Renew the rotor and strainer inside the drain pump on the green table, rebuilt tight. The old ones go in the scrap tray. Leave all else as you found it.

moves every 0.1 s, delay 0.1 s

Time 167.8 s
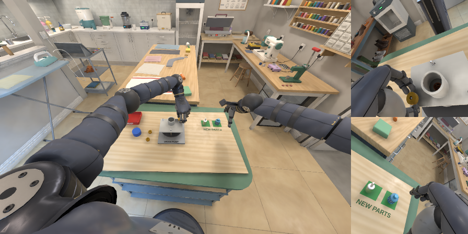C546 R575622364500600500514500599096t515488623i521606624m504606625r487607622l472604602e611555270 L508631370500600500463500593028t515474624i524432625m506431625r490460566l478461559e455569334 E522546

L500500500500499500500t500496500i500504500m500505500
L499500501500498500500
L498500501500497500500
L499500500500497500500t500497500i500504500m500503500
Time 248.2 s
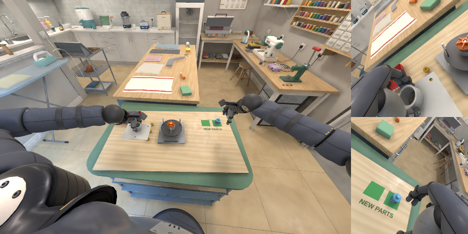C546 R574622363500600500512500599059t514509624i524584626m506583625r490540566l479539559e611566269 L453622351500600499497499400036t515478624i524427625m506426625r491459557l479460552e381555298 E522546

L545479516t502475493
L545480516501499500500t502476493i498513497m500512496r499499499l500499499e536487540
L546481517r500499499l500499499
L546482517
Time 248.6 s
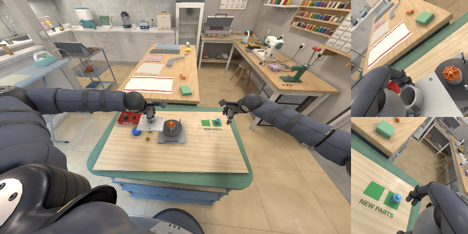C546 R574622363500600500512500599059t514509624i524584626m506583625r490540566l479539559e611566269 L473613358500600500498500400037t515478624i524427625m506426625r490458556l478459551e397549316 E522546

L545487515r500499499
L541494514
L530502511
L516511506e517501509
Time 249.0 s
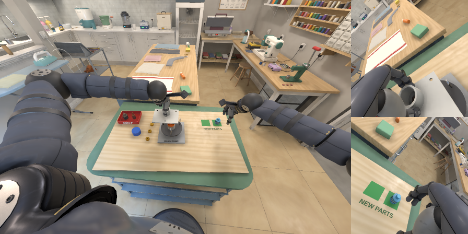C546 R574622363500600500512500599059t514509624i524584626m506583625r490540566l479539559e611566269 L491609365500600500498500400037t515478624i524427625m506426625r490457556l478458551e413547327 E522546

L505516501500500499500
L500518500
L499515499
hold
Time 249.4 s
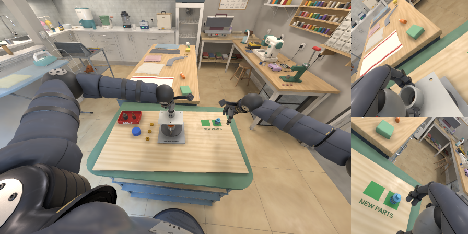C546 R574622363500600500512500599059t514509624i524584626m506583625r490540566l479539559e611566269 L494616366500600500498500400037t515478624i524427625m506426625r490457556l478458551e415550328 E522546

hold
hold
hold
hold
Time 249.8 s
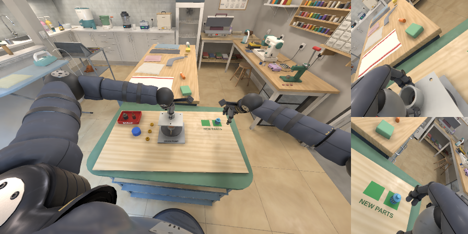C546 R574622363500600500512500599059t514509624i524584626m506583625r490540566l479539559e611566269 L494617365500600500498500400037t515478624i524427625m506426625r490457556l478458551e415550328 E522546

hold
hold
L499499500
hold
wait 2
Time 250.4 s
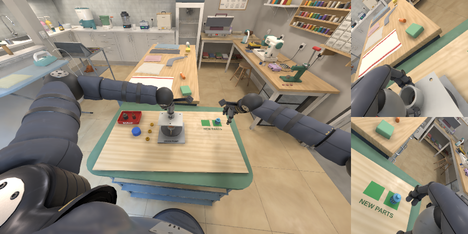C546 R574622363500600500512500599059t514509624i524584626m506583625r490540566l479539559e611566269 L494617366500600500498500400037t515478624i524427625m506426625r490457556l478458551e415550328 E522546

L501505498500498500500
L502511497500497500500
L502513498
L500513499
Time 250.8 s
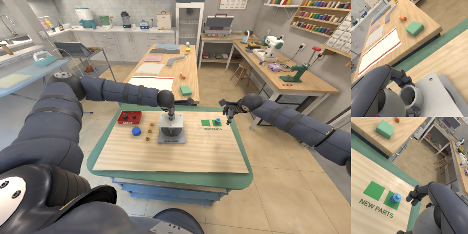C546 R574622363500600500512500599059t514509624i524584626m506583625r490540566l479539559e611566269 L494621365500600500501500400037t515478624i524427625m506426625r490457556l478458551e416552329 E522546

L499510500
L500507500
L500505499
L500505499
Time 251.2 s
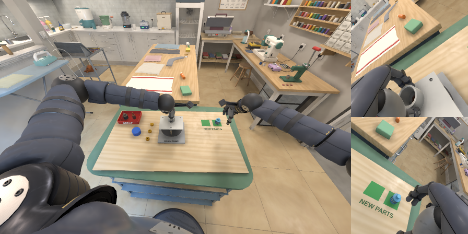C546 R574622363500600500512500599059t514509624i524584626m506583625r490540566l479539559e611566269 L494625365500600500501500400037t515478624i524427625m506426625r490457556l478458551e417554329 E522546

hold
hold
hold
L500504500
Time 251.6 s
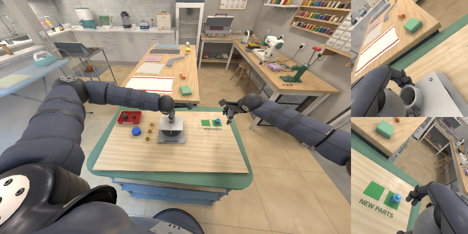C546 R574622363500600500512500599059t514509624i524584626m506583625r490540566l479539559e611566269 L494625365500600500501500400037t515478624i524427625m506426625r490457556l478458551e417555329 E522546

L500508500e502501501
L500509499e502500501
L500506500
L500503500
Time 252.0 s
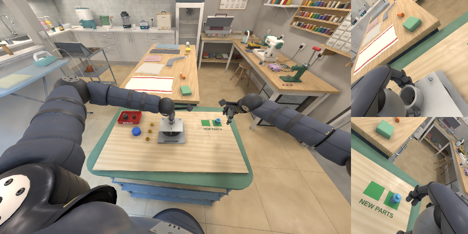C546 R574622363500600500512500599059t514509624i524584626m506583625r490540566l479539559e611566269 L494629365500600500501500400036t515478624i524427625m506426625r490457556l478458551e417555329 E522546

hold
hold
L500501500500501500500t501487498i499507499m500506499
L500501500500502500500t499500500i500501500m500501500
L500501499500502500500t500501500i500498500m500499500
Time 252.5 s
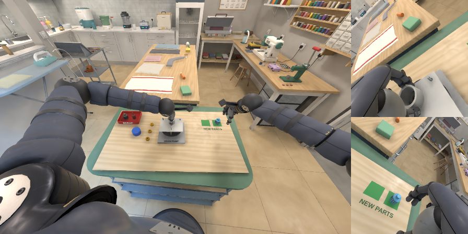C546 R574622363500600500512500599059t514509624i524584626m506583625r490540566l479539559e611566269 L494629365500600500500500400037t515479624i524426625m506426625r490457556l478458551e417555329 E522546

L500499499500503500500t500502500i500497500m500497500
L500490499t500503500i500496500m500496500
L499480500500500500500t500509500i500493500m500492500r500501502l500501501
L495477502500497500500t500510500i500493500m500492500r500502506l501503503
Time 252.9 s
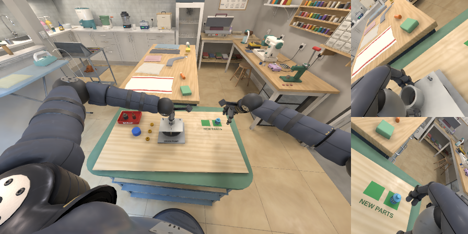C546 R574622363500600500512500599059t514509624i524584626m506583625r490540566l479539559e611566269 L494626365500600500497500400044t515482625i524423626m506422625r490457556l478458551e416554328 E522546

L488482505500495500500t500507500m500496500r500501504l500501504
L476493511500489500500r500502504l500501503
L464504516500484500500r500501505l500499504e487500493
L458514519500481500500m501500500l501501504e485503492
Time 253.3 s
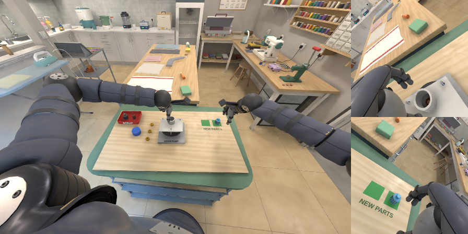C546 R574622364500600500512500599059t514509624i524584626m506583625r490540566l479539559e611566269 L486621368500600500509500400058t515490625i524417626m506417625r490460561l478460555e410552326 E522546

L457521519500480500500r500499503l501501504e487507493
L459527518500481501500r500500502e492510495
L463530517500483501500
L469535514500486500500r500500501
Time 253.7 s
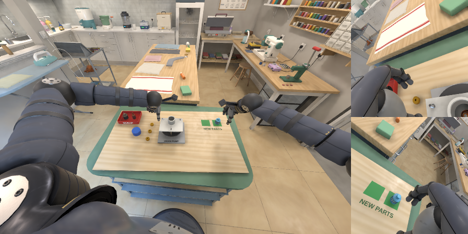C546 R574622363500600500512500599059t514509624i524584626m506583625r490540566l479539559e611566269 L470629376500600500534500406059t514490625i524416626m507417625r490460565l479461559e407555324 E522546

L475537511500489500500
L485533506500493500500
L493525502501497500500
L498513500501499501500
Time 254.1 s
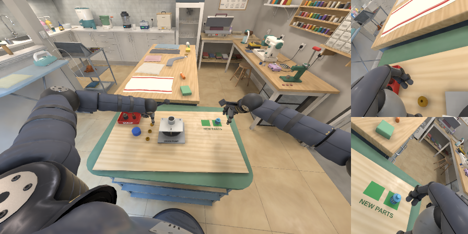C546 R574622363500600500512500599059t514509624i524584626m506583625r490540566l479539559e611566269 L459645380500600499550499414059t514490625i524416626m507417625r490460566l479461559e408562324 E522546

hold
L501499500500500500500
hold
Lt501496500i500504500m500504500
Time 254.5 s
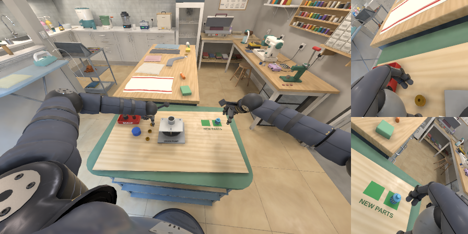C546 R574622364500600500512500599059t514509624i524584626m506583625r490540566l479539559e611566269 L459647381500600500551500414059t514490625i524416626m507417625r490460566l479461559e408563324 E522546

Lt501488500i500512500m500512500
hold
Lt500496500i499502500m500502500
Lt500487497i499506498m499506498r500500498l500500498
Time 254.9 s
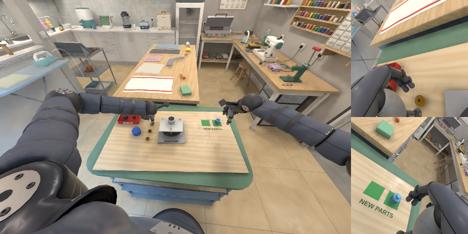C546 R574622363500600500512500599059t514509624i524584626m506583625r490540566l479539559e611566269 L459647381500600500551500414038t515480625i524427626m507427625r490460566l479461559e408563324 E522546

Lt500500499i500502500m500501500r499500500l500500501
Lt501489498i500509499m500508499r500500499l500500499
Lt500503501i500499501m500499501r500500501l500500501
Lt500492499i500503499m500504499r500500499l500500499
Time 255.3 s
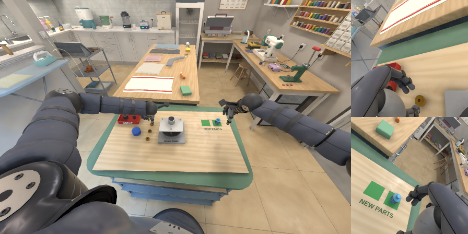C546 R574622363500600500512500599059t514509624i524584626m506583625r490540566l479539559e611566269 L459647381500600500551500414026t516473623i523432625m506432625r490460565l479461559e408563324 E522546

Lt499505501i500497500m500497500r500500501l500500501
Li500498500m500498500
Lm500497501
L500501500
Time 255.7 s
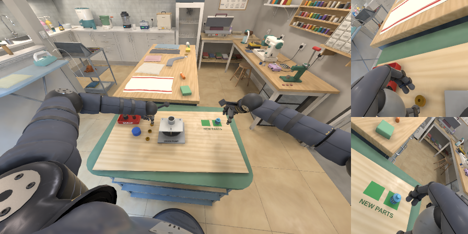C546 R574622363500600500512500599059t514509624i524584626m506583625r490540566l479539559e611566269 L459647381500600500551500414033t515477624i523429625m506429625r490460566l478461560e408563324 E522546

L500510500
L501518500e508505504
L501519500
L501514500
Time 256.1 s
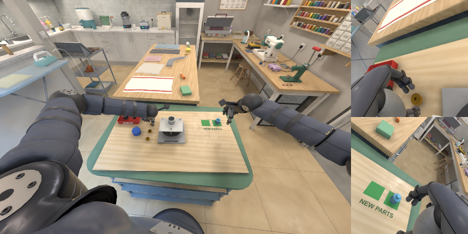C546 R574622363500600500512500599059t514509624i524584626m506583625r490540566l479539559e611566269 L459653381500600500551500414034t515477624i523429625m506429625r490460566l478461560e410564325 E522546

L500508499
hold
hold
hold
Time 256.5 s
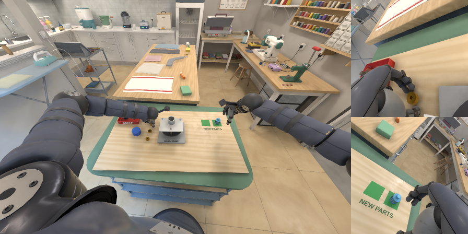C546 R574622364500600500512500599059t514509624i524584626m506583625r490540566l479539559e611566269 L459655381500600500551500414034t515477624i523429625m506429625r490460566l478461560e411566325 E522546

Lt500496500i500503500m500504500
Li500509500m500505500
Lt500496500i500509500m500505500
Lt500496500i500504500m500505500
Li500502500m500505500
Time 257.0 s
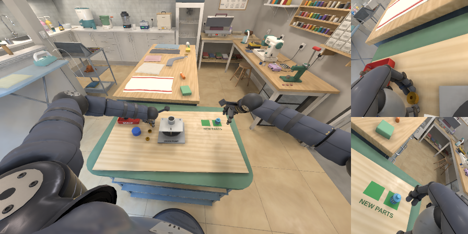C546 R574622363500600500512500599059t514509624i524584626m506583625r490540566l479539559e611566269 L459655381500600500551500414022t515473624i523437625m506434625r490460566l478461560e411566325 E522546

Lt500497500m500504500
Lt500501500i501500500m500501500
Lt501491498i499504499m500504498r500500498l501500499
Lt502482494i499509497m499508496r500500497l501500497
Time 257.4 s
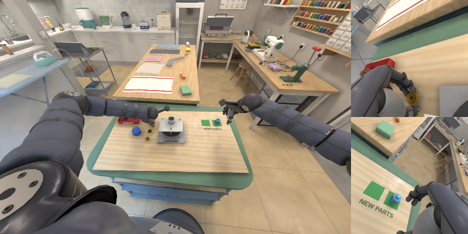C546 R574622363500600500512500599059t514509624i524584626m506583625r490540566l479539559e611566269 L459655381500600500551500414019t515472624i524437625m506438625r490460566l478461560e411566325 E522546

Lt502476492i498512496m499511495
L500498500r500500497l501500497
L500488500i498513496m500511496r500500497l501499497
L502476499t502478492m500511495
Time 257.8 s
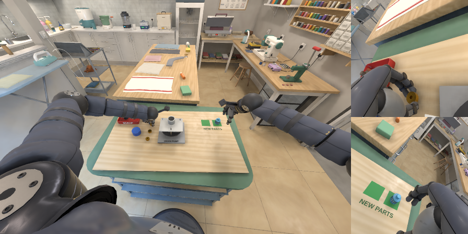C546 R574622363500600500512500599059t514509624i524584626m506583625r490540566l479539559e611566269 L459653381500600500551500414015t515469624i524439625m506439624r490460562l479461556e410565325 E522546

L506465498r500500497l500500498
L511457498500499500500t502478492l500500498e497482500
L518455496500497500500t501480493i498511496m500510496r500499497l500500498e504480504
L525458494500496500500t501481494i498510497m500509497l500499498
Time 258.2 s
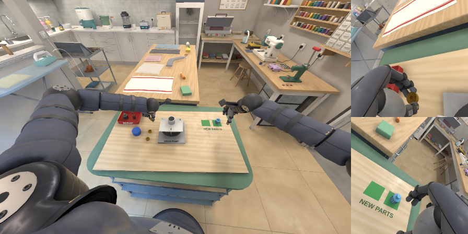C546 R574622364500600500512500599059t514509624i524584626m506583625r490540566l479539559e611566269 L464636380500600500553500415015t515469624i524439625m506439624r490460559l479460553e409558325 E522546

L531463493500496500500t501483494i498509497m500508497r500499498
L536466493500495500500t501484495i498508497r500499498l500499499
L540472491499494500500t501486496m500507497l500499499
L543476490499494500500t501487496i498507497r499499499e536492514
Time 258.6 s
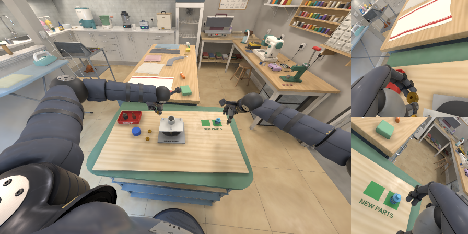C546 R574621363500600500512500599059t514509624i524584626m506583625r490540566l479539559e611566269 L476622377500600500558500419015t515469624i524439625m506439625r490459557l479459552e416554328 E522546

L545482490500494500500t501487496m499506497r499499499l500499499e541491513
L546487490500494500500t501486496r499498499
L546494489500494501500t501482494i499509497m499508496
L542502490500494500500t502478493i498511497m500510496r500499500
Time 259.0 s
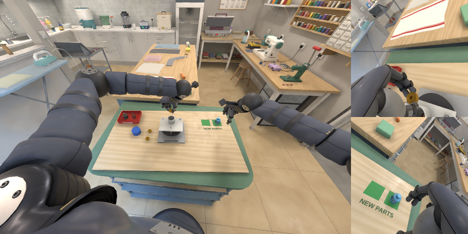C546 R574621363500600500512500599059t514509624i524584626m506583625r490540566l479539559e611566269 L496615372500600500565500424016t515469624i523439625m506439625r490457556l478458551e433551334 E522546

L529512493500496500500t502477492i498512496
L515516497500498500500i498513496m500511496
L504511499t502479493
Lt501481493i498512496m500510496
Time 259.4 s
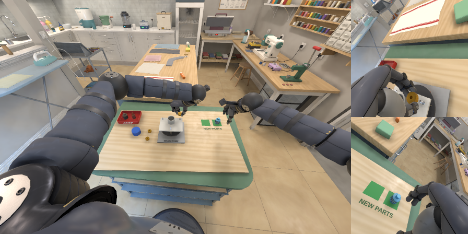C546 R574621363500600500512500599059t514509624i524584626m506583625r490540566l479539559e611566269 L507620370500600500569500428015t515469624i524439625m506439625r490457556l478458551e448555336 E522546

Lt501483495i498509497m500508497
Lt501486496i498507498m500506498
L501500499t501489497i499506498m500505498
L501500500t500490497
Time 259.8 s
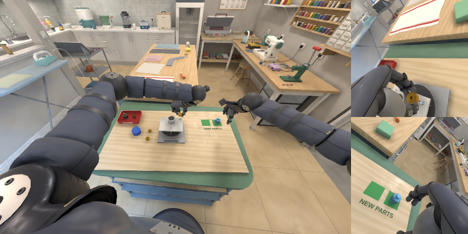C546 R574621363500600500512500599059t514509624i524584626m506583625r490540566l479539559e611566269 L507620370500600500569500428016t515470624i524439625m507439625r490457556l478458551e448555336 E522546

L500503500t500493498i499504498m500503498
L500509500500499501500
L501512500t501491498i499505499m499504499e506503500
L501510500501500500500t501485496i499508498m499507498l500500501
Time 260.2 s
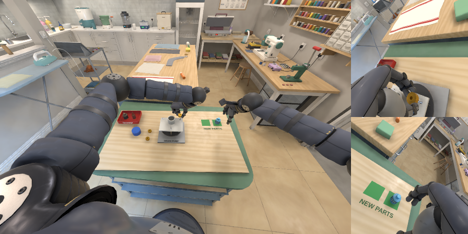C546 R574621363500600500512500599059t514509624i524584626m506583625r490540566l479539559e611566269 L507624370499600500570501428017t515470624i524439625m506438625r490457556l478458551e449557336 E522546

L500508500t502477492i498512496m499511495
L499507499t502479493i498511496m500511495
L499504500t502482494m500510496
Lt502483495i498509497m500508497l501500500
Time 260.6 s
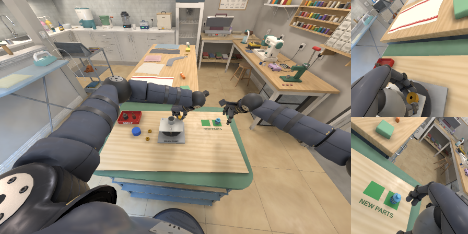C546 R574622363500600500512500599059t514509624i524584626m506583625r490540566l479539559e611566269 L507627370499600501570501428015t514469624i524439625m506439625r490457556l478458551e449558336 E522546

Lt502485495
Lt501486496i498508498m500507497
Lt501487497i499507498m500506498
L500501500t501488497
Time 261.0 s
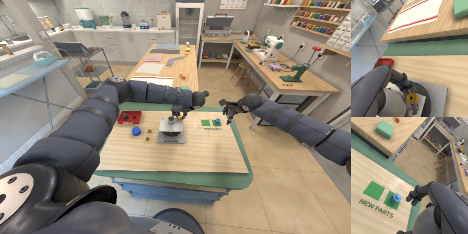C546 R574622363500600500512500599059t514509624i524584626m506583625r490540566l479539559e611566269 L507627370499600501570501428016t515470624i524439625m506439625r490457556l478458551e449558336 E522546

L500503500t501489497i499506498m500505498
L501504499500501500500t501492498i499505499m500504499
L501503499500503500500t501494499i499504499m500503499
L501502499500511500500t501495499i499503499r500501501l500501501
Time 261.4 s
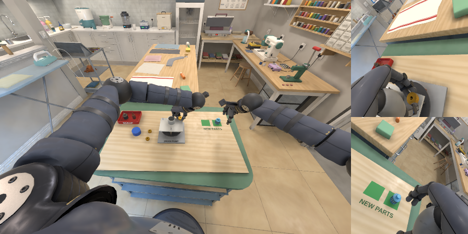C546 R574622363500600500512500599059t514509624i524584626m506583625r490540566l479539559e611566269 L507628370499600501568501427017t514470624i524439626m507438626r490457556l478458551e449559336 E522546

L501501500500521500500t501496499m500503499r500501503l501501502
L501500500500533500500t500497499m500502499r500502504l501501503e475490499
L501500500500544500500i500503499l501501503
L501500499500549500500t501495499m500503499r500501503
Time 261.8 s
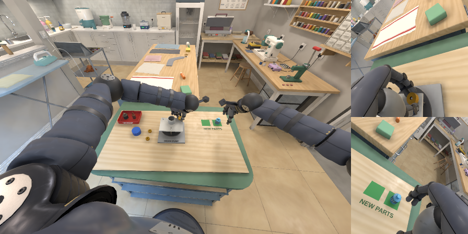C546 R574621363500600500512500599059t514509624i524584626m506583625r490540566l479539559e611566269 L508628370499600501527501404017t514471624i524439625m507438626r490459560l479459554e438555335 E522546

L501500499500551500500t501491498i499504499m499505498r500500501e458492491
L501500499500551500500t502488497i499506498m499506498r500499498l500499499
Re500499500 L501501499500551499500l500500498e466492489
L500501499500546499500t501489497r500499497l500499498e479488492
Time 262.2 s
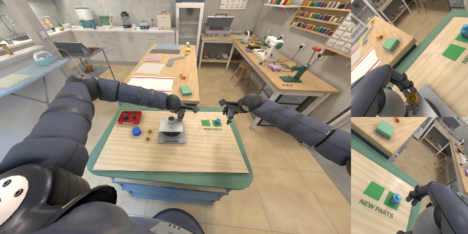C546 R574622363500600500512500599059t514509624i524584626m506583625r490540566l479539559e611566269 L508629370500600501452501412016t515470624i524440625m506439625r490458559l478459554e422552331 E522546

L500500499500536499500r500499497l500499498
L501500499500529500500t500490497l500499498
R500501500 L500500499500526500500
L500500499500525500500
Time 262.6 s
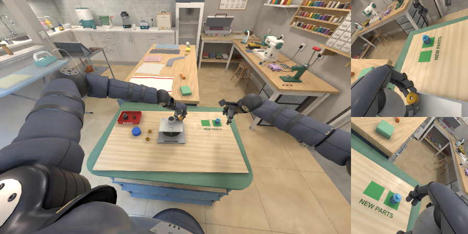C546 R574622364500600500512500599059t514509624i524584626m506583625r490540566l479539559e611566269 L507629369500600501417501444016t515470624i524439625m506439626r490457557l478458551e419548329 E522546

L500500500500525500500
L500500500500525500500t501488497i499506498e496524500
L500500499500525500500t501487497m500506498e495533498
L499500500500528500500e502535500
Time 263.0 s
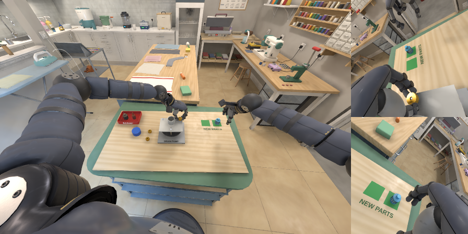C546 R574622364500600500512500599059t514509624i524584626m506583625r490540566l479539559e611566269 L508629369501600501402501478016t515470624i524440625m506439626r490457557l478458551e418556329 E522546

L500500500500535500500t500488497m500505498r500499499e512538502
L500500499500542500500t500491498i499505499m500504498
L499501499500547500500t500493498i499504499m501503498
L500501500500550500500t500494499m501503499r500501501
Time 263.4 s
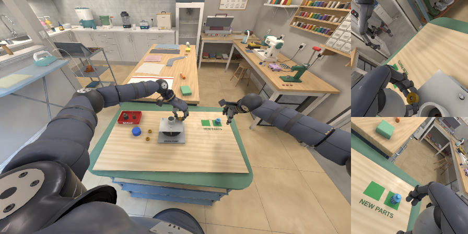C546 R574622364500600500512500599059t514509624i524584626m506583625r490540566l479539559e611566269 L507629369501600500407501537016t515470624i524439625m506439625r490456556l478458551e427568331 E522546

L500501500500551500500t500496499i499503499m500502499r500501502l501501501
L499501499500550500500t499495499m500503499r500501503l501501502e560497508
L499500499501543501500
L500500500501533501500t500493498i499503499l500500502
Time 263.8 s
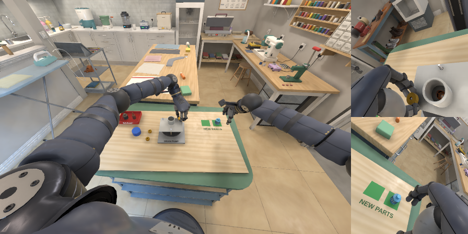C546 R574622364500600500512500599059t514509624i524584626m506583625r490540566l479539559e611566269 L507629369502600499455502589017t515471625i524439625m506439625r490458559l479459553e450568334 E522546

L500500500500519501500t500491498i499504499l500500501
R500499499 Lr500500499l500500499
Lt500489497m500503499
Li499504499r499500498l500499498
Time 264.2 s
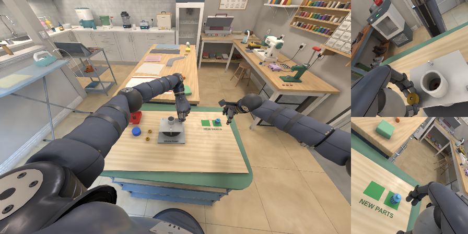C546 R574622363500600500512500599059t514509624i524584626m506583625r490540566l479539559e611566269 L507629369501600498470502595017t515471625i524440625m506439625r490458558l478459553e458568334 E522546

Lt500492498i500503499m500502499r500500499
L500501500501497501500t500498500i500501500m500501500l500500501
L501501500502491501500t500501500i500499500m500499500r500500501
L500499500502473501500t500503500i500498500m500498500r500500501e463497502
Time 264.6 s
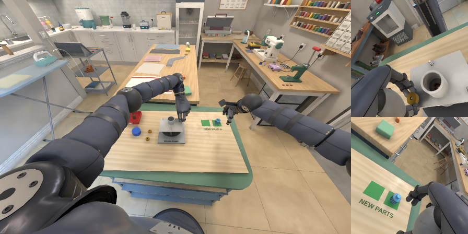C546 R574622364500600500512500599059t514509624i524584626m506583625r490540566l479539559e611566269 L508629369500600500464500593018t515472625i524439626m506439625r490458558l478459553e455568334 E522546

L499498501501455500500t500503500i500497500m500496500
L499496501500447499500t500504500i500496500m500495500
L499495500500446499500t500502500i500494500m500494500r500502503l501501502e441494491
R499499500 L500494499500449499500m500496500r500502504l501501504e449488489
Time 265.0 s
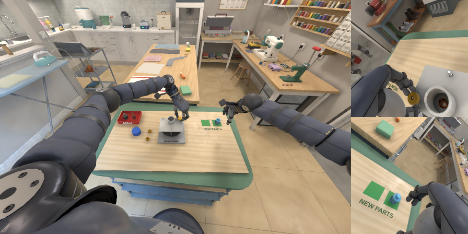C546 R574622363500600500512500599059t514509624i524584626m506583625r490540566l479539559e611566269 L508628369499600500411499546027t515476625i524434626m507434625r490458559l478459554e431567332 E522546

R500500499 L501493500500452499500t500499500r500501503l500500503e459482489
L501494500500458499500r500500502l500500503e472480492
L501497500500464499500r500500502e483479495
L500500501500468500500r500501503
